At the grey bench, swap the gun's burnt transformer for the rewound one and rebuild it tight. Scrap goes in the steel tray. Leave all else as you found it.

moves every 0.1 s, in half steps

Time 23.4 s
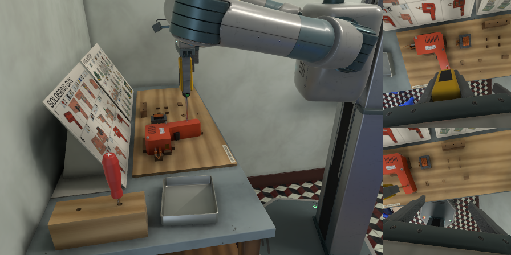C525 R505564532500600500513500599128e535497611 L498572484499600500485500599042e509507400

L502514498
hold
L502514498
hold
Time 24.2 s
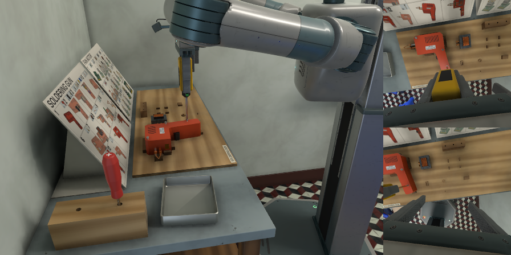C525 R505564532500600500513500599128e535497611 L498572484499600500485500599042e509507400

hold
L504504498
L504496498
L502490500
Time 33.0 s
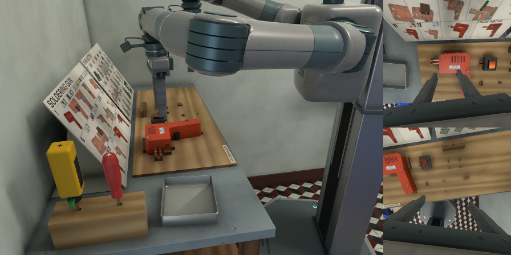C525 R505564532500600500513500599128e535497611 L480582461500600500473500596058e516517382

L553566620502496500500e450524582
L545564602502496500500e459526572
L533552572
L518530539
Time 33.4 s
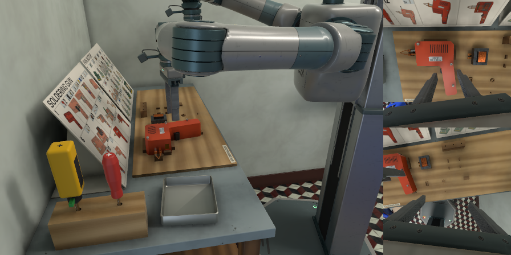C525 R505564532500600500513500599128e535497611 L487593478500600500471500596058e509521395

hold
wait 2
L502498500
hold
hold
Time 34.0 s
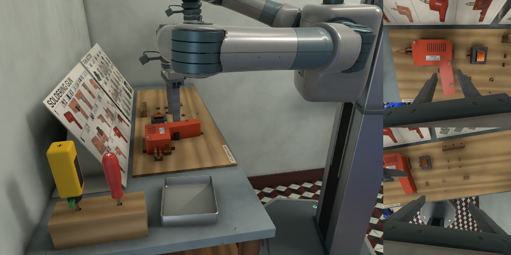C525 R505564532500600500513500599128e535497611 L487594479500600500471499596058e508522396

L502498498
hold
hold
hold
L502522498
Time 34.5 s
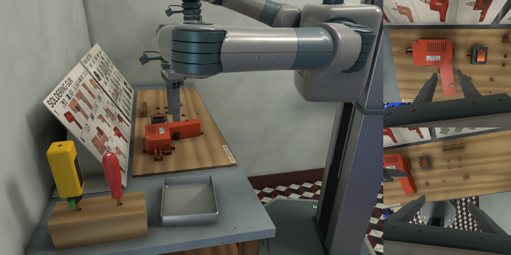C525 R505564532500600500513500599128e535497611 L487594478500600501471499596058e508522396

L504544498
L506554496
L504548498
L502530500
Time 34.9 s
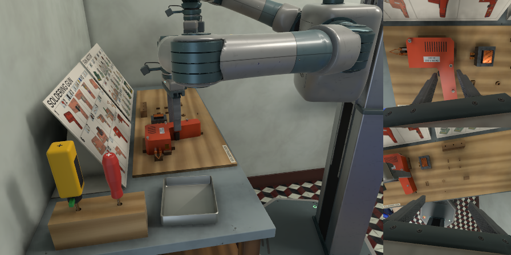C525 R505564532500600500513500599128e535497611 L487603478500600500471500596058e508527395

L502516500
hold
hold
hold
L502498500498500500474
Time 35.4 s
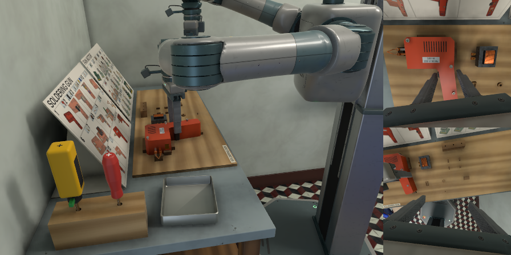C525 R505564532500600500513500599128e535497611 L487605478500600500471499596058e508528395

hold
hold
hold
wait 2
L502486500
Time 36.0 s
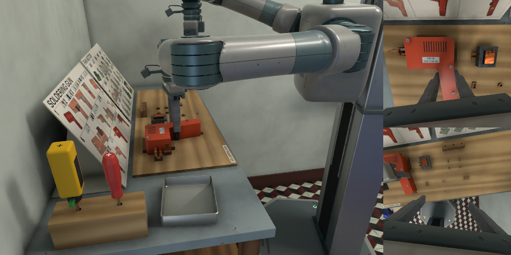C525 R505564532500600500513500599128e535497611 L487605478500600500471500596042e508528396

L502478500
L502478500
hold
L502494502
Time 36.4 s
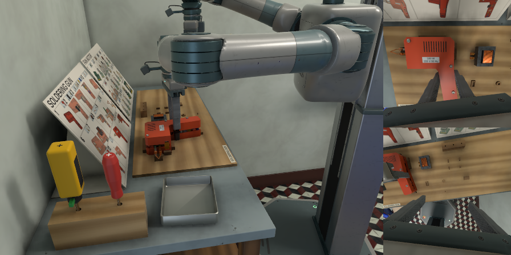C525 R505564532500600500513500599128e535497611 L487602478500600500471500596042e508527396

L502496502
hold
L502496500
L502484500
L502468500
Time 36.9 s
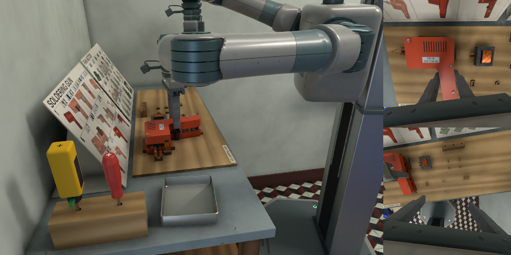C525 R505564532500600500513500599128e535497611 L487601478500600500471500596042e508526396

L502450500
L506440498e502466502
L529448489e509470486
L559464479e515478473
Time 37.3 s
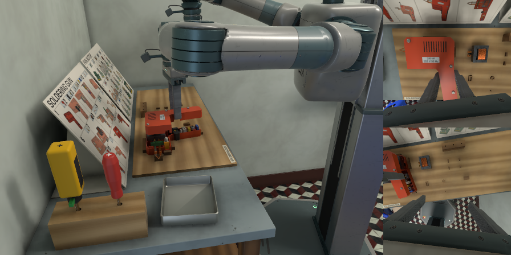C525 R505564532500600500513500599128e535496611 L490592477500600500471500596042e509521395

L592482464e524488453
L612494455e528496445
L616518453e526510451
L608544457e522528455
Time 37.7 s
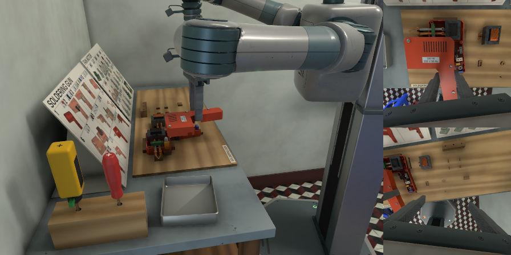C525 R505564532500600500513500599128e535497612 L509592469499600500471500596042e514520386

L579572470e511544474
L551586482e505552484
L524578491
L512558497
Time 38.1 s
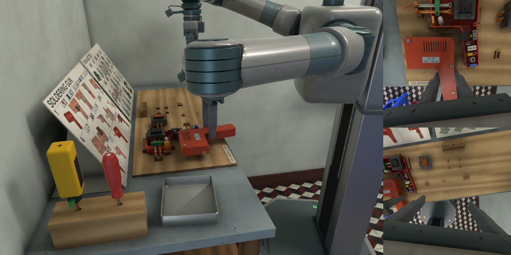C525 R505564532500600500513500599128e535497611 L517607466500600500471500596042e515528382

L504532500
L504522500
L502512502
hold
